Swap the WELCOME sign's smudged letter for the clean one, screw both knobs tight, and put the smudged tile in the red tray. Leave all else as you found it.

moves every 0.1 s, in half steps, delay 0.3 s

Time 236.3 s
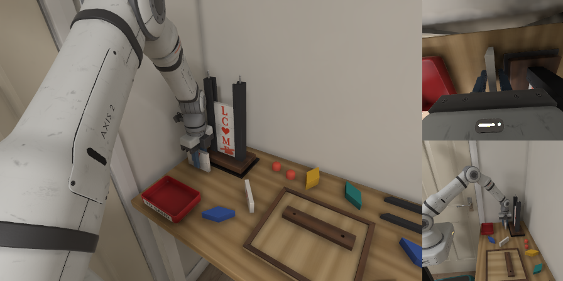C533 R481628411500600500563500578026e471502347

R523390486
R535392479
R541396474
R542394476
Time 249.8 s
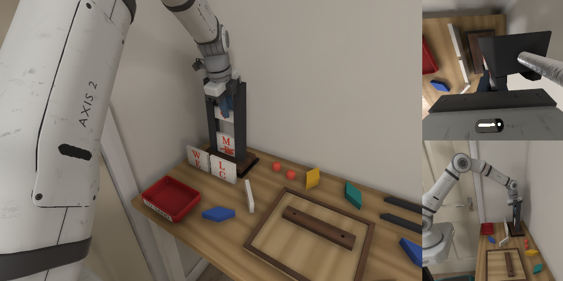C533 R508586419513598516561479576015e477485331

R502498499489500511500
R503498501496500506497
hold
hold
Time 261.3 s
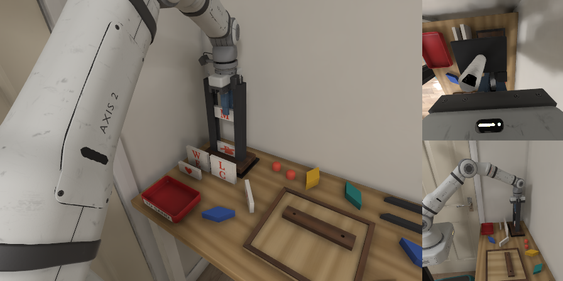C533 R507584418500600499563500578011e481492336

R500406500
R501402502
R501404502
R497414497
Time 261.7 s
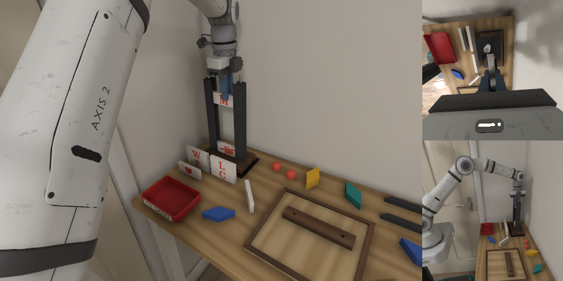C533 R507570418500600500563500578011e480488333

R491432489
R474462469
R461490451
R455530438
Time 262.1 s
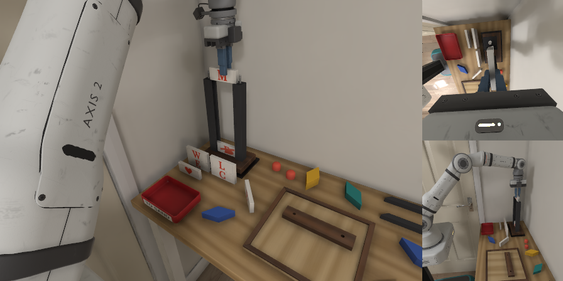C533 R507552418500600500563500578011e479485330

R463562437
R475592443
R484604450
R488610455
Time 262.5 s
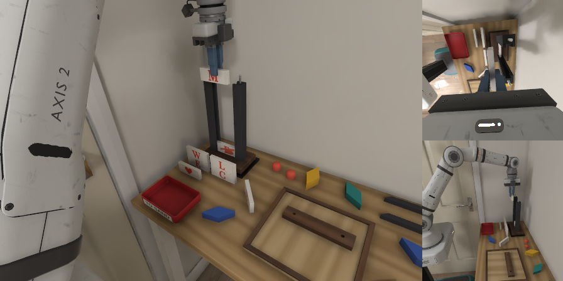C533 R501550410500600500563500578011e474476322

R491610456
R492612460
R494612459
R496612463
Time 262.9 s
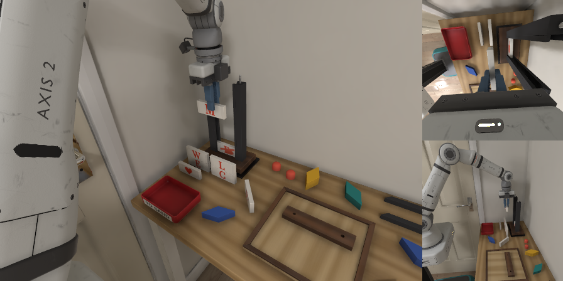C533 R497574398500600500563500578011e473473318

R495612466
R494614470
R496614474
R498602484
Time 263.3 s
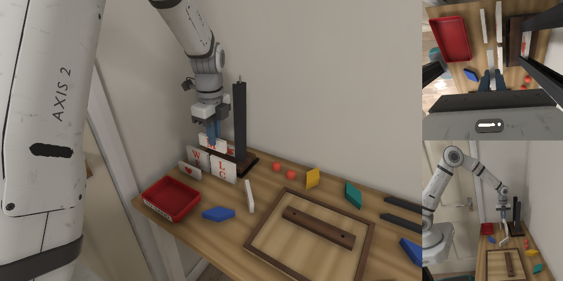C533 R496596390500600500563500578011e474476322

R499584492
R500558500
R500538500
R500524500
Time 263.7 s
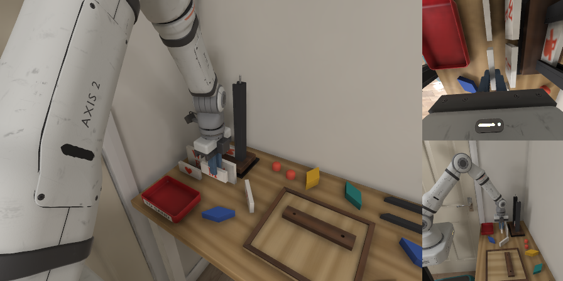C533 R495616385500600499563501578011e478485331

R500518500
R500512500
hold
hold
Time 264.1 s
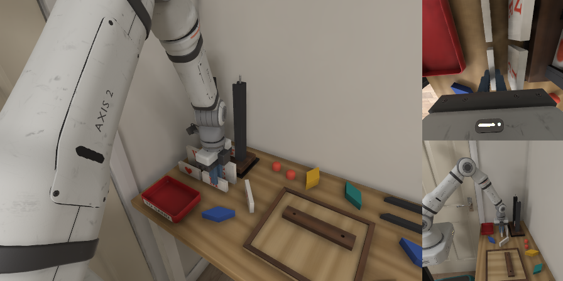C533 R495626385500600500562500578011e479490335

R500504500500500500515
hold
hold
hold
hold
